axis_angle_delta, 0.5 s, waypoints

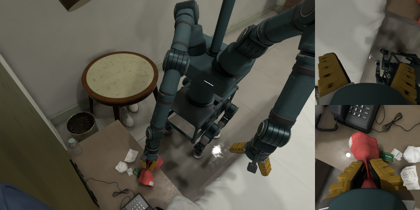R 615 97 505, 44 21 -87, 44 -90 0, 5. L 420 430 781, 0 0 -100, 0 -100 0, 87. Camera 877 382 1455, -47 -43 -77, -69 72 2

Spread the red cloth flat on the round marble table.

right position: -3.4 -8.5 6.0; rotation: -0.55 0.65 0.53 0.2; gripper: 0.5
left position: 0.0 0.0 0.0; gripper: 8.7
